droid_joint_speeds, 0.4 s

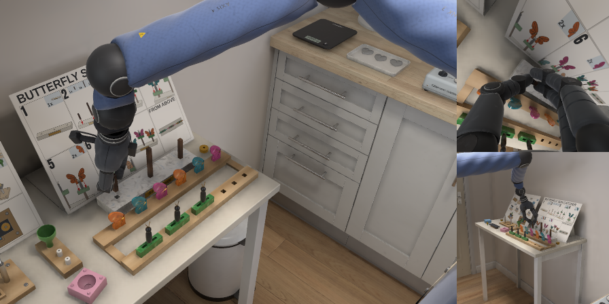R joints 101 -7 -112 81 -69 -8 -145, 824 263 97, 36 -1 -93, 75 -59 30, 0, tips 0 -11 176, 15 4 175, -15 12 178. Torso joints 736. Base. Camera 10 489 844, 65 -43 -63, -52 -85 6

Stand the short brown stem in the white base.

[-0.02, -0.03, -0.02, -0.04, 0.01, -0.01, -0.01, 1.00, 0.000, 0.000, 0.000, 0.000, 0.000, 0.000, 0.000, 0.000, 0.000, 0.000, 0.000, 0.000, 0.000]
